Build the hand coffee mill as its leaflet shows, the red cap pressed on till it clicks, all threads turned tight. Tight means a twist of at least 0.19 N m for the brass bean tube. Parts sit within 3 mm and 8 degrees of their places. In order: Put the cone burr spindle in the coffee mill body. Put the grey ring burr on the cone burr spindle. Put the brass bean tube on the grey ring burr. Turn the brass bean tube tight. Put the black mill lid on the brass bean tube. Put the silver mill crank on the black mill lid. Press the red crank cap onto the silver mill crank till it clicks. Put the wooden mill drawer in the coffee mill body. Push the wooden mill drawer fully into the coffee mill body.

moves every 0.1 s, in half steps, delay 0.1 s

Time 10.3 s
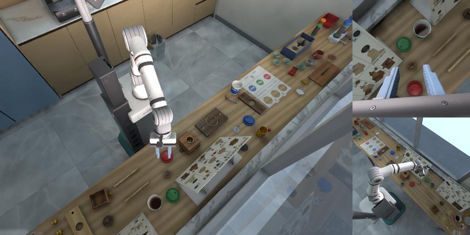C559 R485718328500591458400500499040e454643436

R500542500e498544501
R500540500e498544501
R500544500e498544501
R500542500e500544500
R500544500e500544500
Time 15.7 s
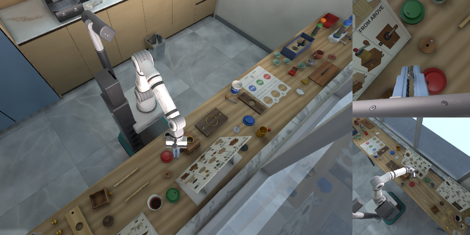C559 R503762349499590457400500502007e455680448

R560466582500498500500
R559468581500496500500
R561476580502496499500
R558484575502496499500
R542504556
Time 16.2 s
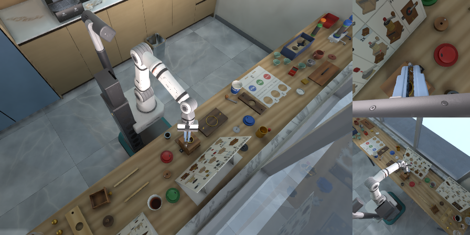C559 R519754371500590457400500500000e454679457

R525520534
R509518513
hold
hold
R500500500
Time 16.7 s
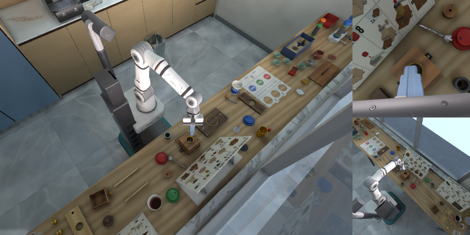C559 R523757376501590457400500500000e454679457

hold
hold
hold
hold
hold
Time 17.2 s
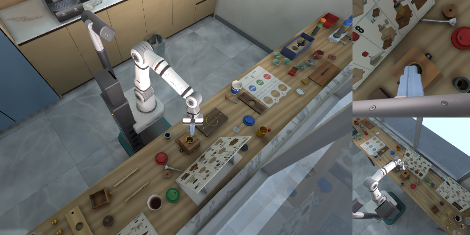C559 R523757376501590457400501500000e454679457

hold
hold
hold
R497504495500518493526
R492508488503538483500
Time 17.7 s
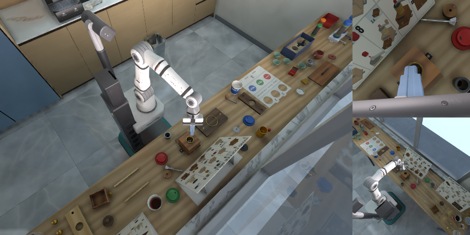C559 R523757375501590457400501500000e455679457

R489516481506560477500
R486518476507574471500
R485522474508584468500
R482520473505586468500
R484522472506588469500
